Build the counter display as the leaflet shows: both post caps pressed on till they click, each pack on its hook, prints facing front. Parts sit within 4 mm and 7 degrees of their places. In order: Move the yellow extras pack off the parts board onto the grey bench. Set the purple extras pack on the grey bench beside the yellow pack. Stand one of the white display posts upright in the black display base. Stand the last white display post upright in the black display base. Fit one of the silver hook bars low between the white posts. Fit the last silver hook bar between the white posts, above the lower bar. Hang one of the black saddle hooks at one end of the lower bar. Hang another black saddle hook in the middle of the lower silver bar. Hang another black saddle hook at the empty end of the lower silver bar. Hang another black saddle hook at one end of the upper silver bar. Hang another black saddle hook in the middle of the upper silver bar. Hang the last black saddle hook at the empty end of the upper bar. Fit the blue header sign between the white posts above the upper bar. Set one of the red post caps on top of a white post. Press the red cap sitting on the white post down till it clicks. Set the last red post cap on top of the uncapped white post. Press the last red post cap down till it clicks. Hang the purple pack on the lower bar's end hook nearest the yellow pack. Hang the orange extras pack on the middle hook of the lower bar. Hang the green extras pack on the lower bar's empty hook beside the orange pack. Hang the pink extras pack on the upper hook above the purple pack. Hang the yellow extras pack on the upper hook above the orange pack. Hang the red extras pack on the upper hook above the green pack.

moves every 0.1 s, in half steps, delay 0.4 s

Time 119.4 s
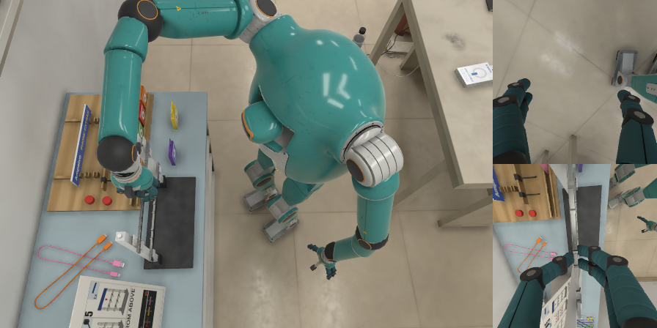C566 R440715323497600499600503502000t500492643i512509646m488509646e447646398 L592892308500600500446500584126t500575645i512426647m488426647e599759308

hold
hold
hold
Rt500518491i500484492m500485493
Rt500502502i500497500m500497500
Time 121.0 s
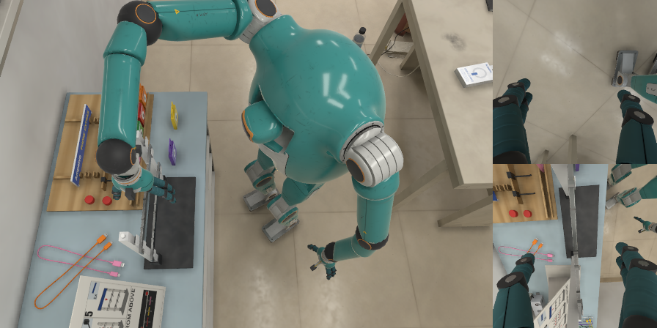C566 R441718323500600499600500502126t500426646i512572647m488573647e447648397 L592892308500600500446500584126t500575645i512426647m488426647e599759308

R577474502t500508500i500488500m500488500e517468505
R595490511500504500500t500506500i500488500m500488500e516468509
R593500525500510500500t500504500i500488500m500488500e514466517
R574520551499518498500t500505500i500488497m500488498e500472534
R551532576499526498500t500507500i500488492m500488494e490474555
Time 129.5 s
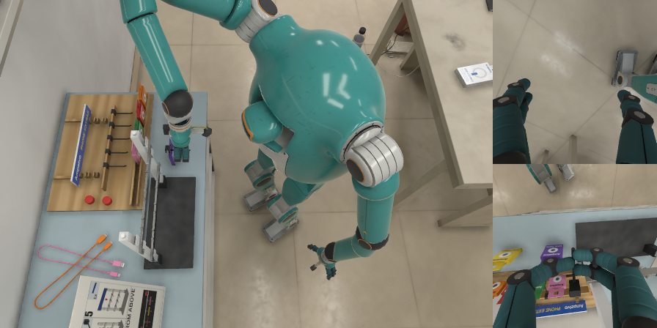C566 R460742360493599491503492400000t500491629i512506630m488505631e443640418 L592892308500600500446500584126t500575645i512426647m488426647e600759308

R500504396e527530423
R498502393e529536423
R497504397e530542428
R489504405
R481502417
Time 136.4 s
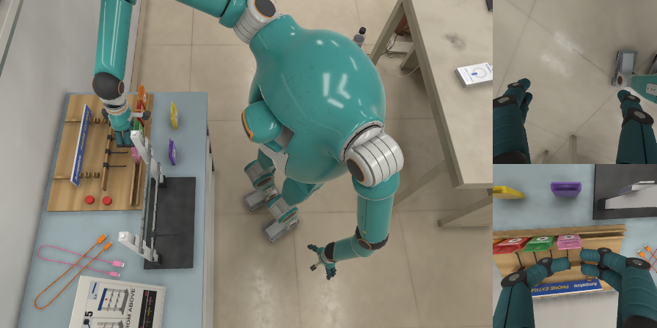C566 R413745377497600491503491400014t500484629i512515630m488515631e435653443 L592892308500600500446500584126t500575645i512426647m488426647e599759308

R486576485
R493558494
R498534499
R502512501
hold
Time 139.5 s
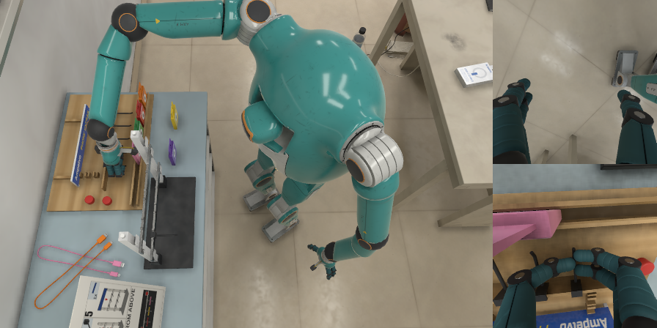C566 R401780368495600492503492400000t500492628i512507629m488507630e430675426 L592892308500600500446500584126t500575645i512426647m488426647e600759308

R510432503
R522416509e512436531
R539412518e518426539
R553414524500500500500e521430548
R563420527e523436555
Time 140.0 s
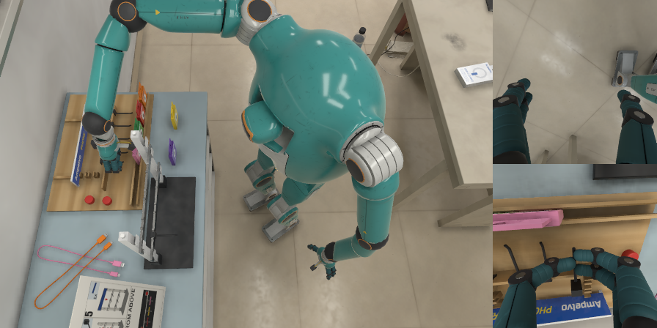C566 R402768369495600491503492400000t500492629i512507630m488506630e431667430 L592892308500600500446500584126t500575645i512426647m488426647e600759308

R567426526500500500500e525444549
R580442526e526450545
R589458522e525458537
R599480517502500501500
R603496512
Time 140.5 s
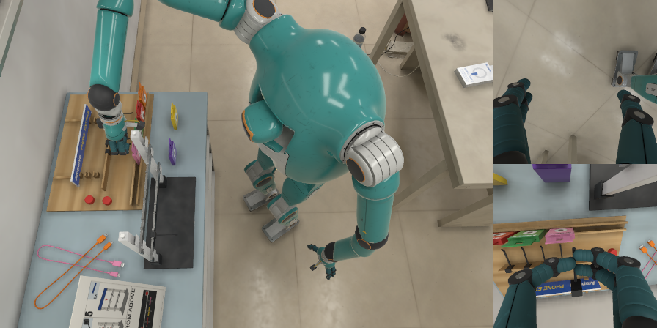C566 R417745375494599491503491400000t500492629i512507630m488506630e437649443 L592892308500600500446500584126t500575645i512426647m488426647e599759308

R603504497
R599506477500500500500e504478451
R582502447e503478420
R563498423e504486401
R544500407500498500500e507496393
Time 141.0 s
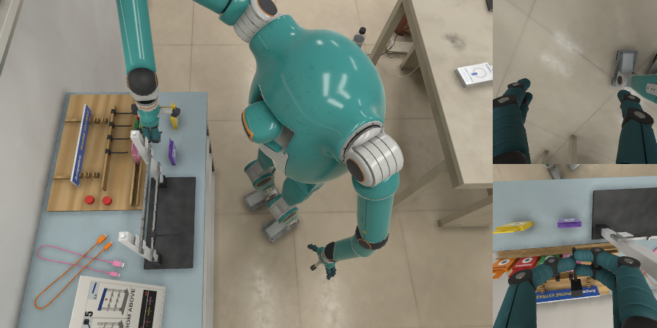C566 R444740379493599491503491400000t500492629i512507630m488506630e441641446 L592892308500600500446500584126t500575645i512426647m488426647e599759308

R530502400e510504397
R517506394e510516403
R507508393e512524410
R502512396e514530417
R497512397
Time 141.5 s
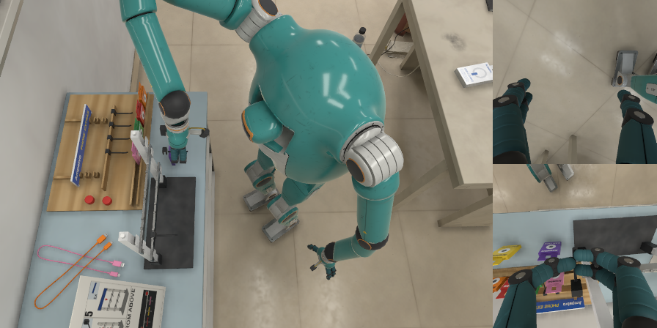C566 R460740358493599492504492400000t500492629i512507630m488506630e443638420 L592892308500600500447500584126t500575645i512426647m488426647e600759308

R487510402498500501500
R478512418
R469512451498500499500
R465512483499500498500
R475508499
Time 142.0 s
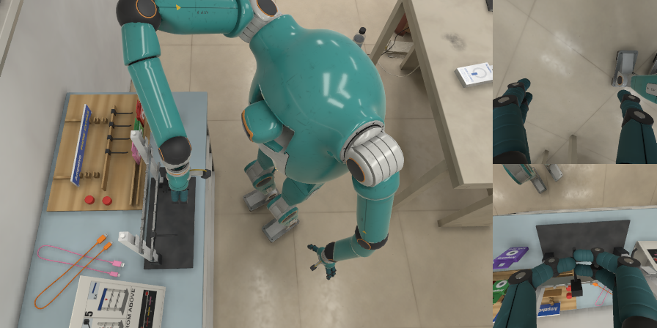C566 R460743330493599492504492400000t500492629i512507630m488506630e447647397 L592892308500600500447500585126t500575645i512426647m488426647e599759308

hold
hold
hold
hold
hold
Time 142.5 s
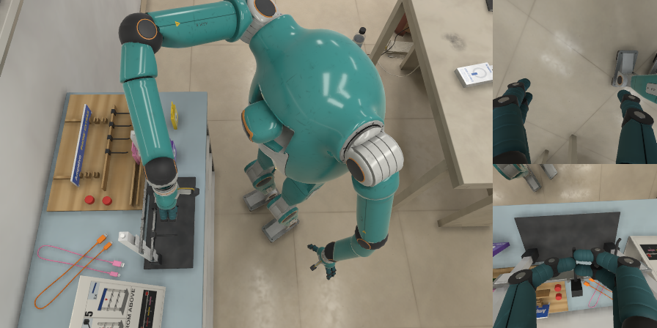C566 R453745323494599491504492400000t500492629i512507630m488506630e446653394 L592892308500600500447500584126t500575645i512426647m488426647e599759308

R500502500
R500506500499500498500
R500510500
R498510499499500498500
R500510500
R500508500501500498500i500484489
R500510500501500498500e501500496
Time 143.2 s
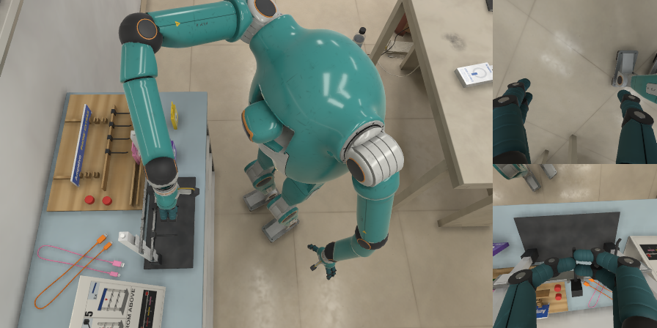C566 R454746323495599491503491400000t500492629i512507630m488506630e446654394 L592892308500600500446500584126t500575645i512426647m488426647e599759308

R500510500
R500508500
R500508500
R499510502
R500510500501500498500
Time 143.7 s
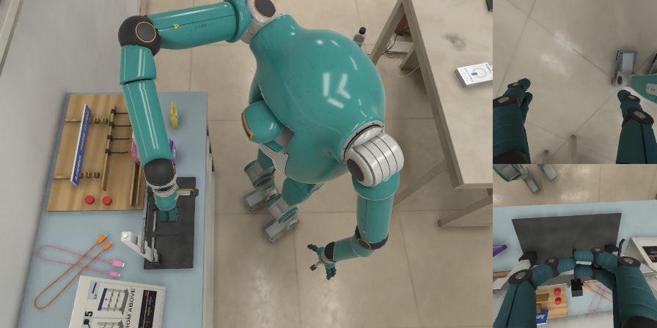C566 R453749323496599491503491400000t500492629i512506630m488506630e445655394 L592892308500600500446500584126t500575645i512426647m488426647e600759308

R500508500
hold
hold
hold
Rt500509494i500491494m500492495
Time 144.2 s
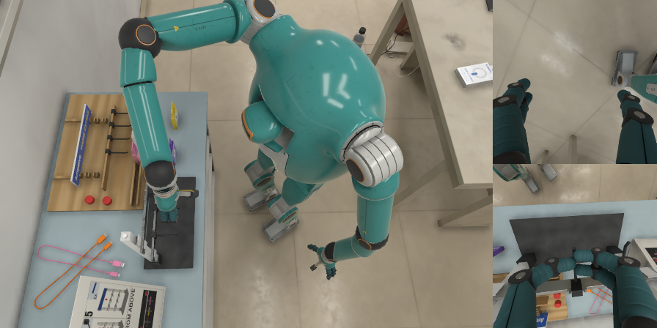C566 R453751323497600491503491400000t500492629i512507630m488506630e445657393 L592892308500600500446500584126t500575645i512426647m488426647e600759308

Rt500499500i500499500m500499500
Rt500498500i500501500m500501500
Rt500497500i500503500m500503500
Rt500496500i500505500m500505500
Rt500493500i500508500m500508500
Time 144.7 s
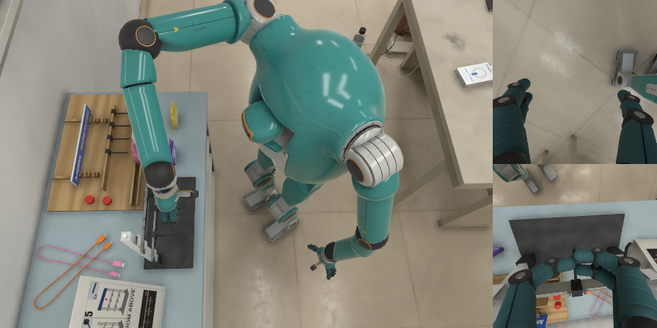C566 R453752323497600491503491400000t500492629i512506630m488506630e445657393 L592892308500600500446500584126t500575645i512426647m488426647e600759308

hold
Rm500505500
hold
hold
hold
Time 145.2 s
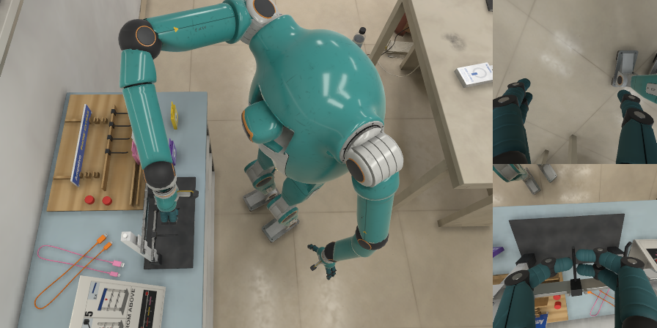C566 R453752323497600491503491400009t500486629i512512630m488512630e445657393 L592892308500600500446500584126t500575645i512426647m488426647e600759308

hold
R506480500
R518462503
R540462518
R556476537500500500500m500499500e509458517
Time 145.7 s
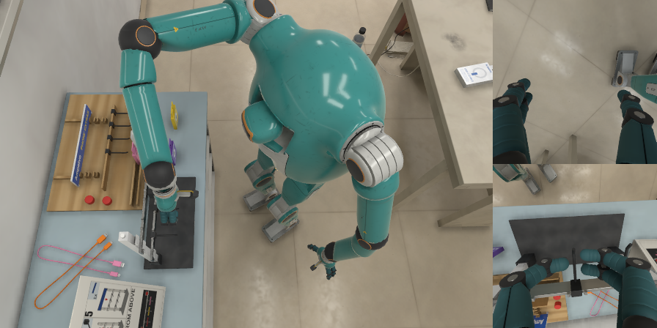C566 R453752323497600491503491400015t500483629i512515630m488515630e445657393 L592892308500600500446500584126t500575645i512426647m488426647e600759308

R532486568e498456543
R497490595e482462574
R480492609
R478490608
R480492609
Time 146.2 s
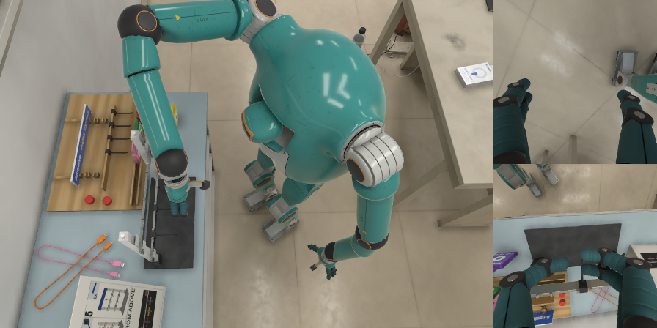C566 R462744332496599490504490401015t500483629i512515630m488515630e446647399 L592892307500600500446500584126t500575645i512426647m488426647e599759308

R481490605502500501500e491482600
R479490606e498484604
R473492605e503492609
R453494595e506502612
R430498573e507512596
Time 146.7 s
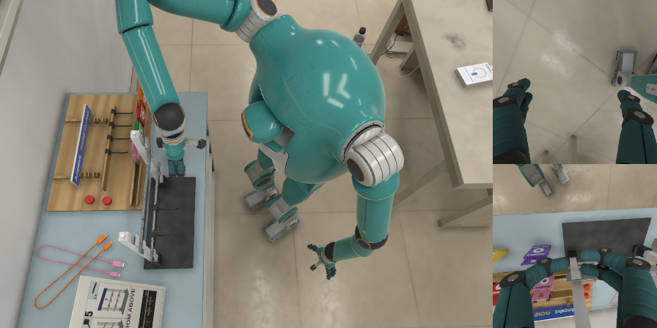C566 R457741361497599490503490401014t500483629i512515630m488515630e441641427 L592892308500600500446500584126t500575645i512426647m488426647e599759308

R410502544
R397506517502500501500
R392506497
R390510490
R394520491e481526471
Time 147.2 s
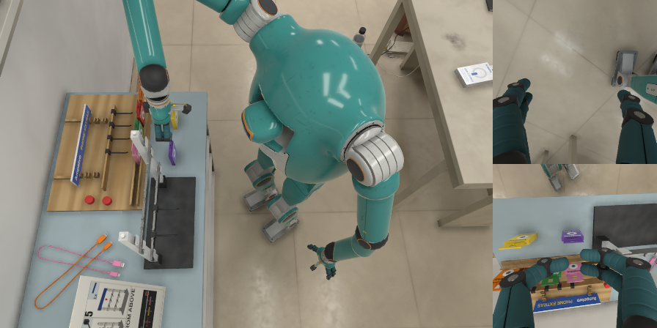C566 R441740383497599490503490401014t500483629i512515630m488515630e442643453 L592892308500600500446500584126t500575645i512426647m488426647e599759308

R400534491e481528467
R416558494
R436580498
R456592501
R475594501e482554470
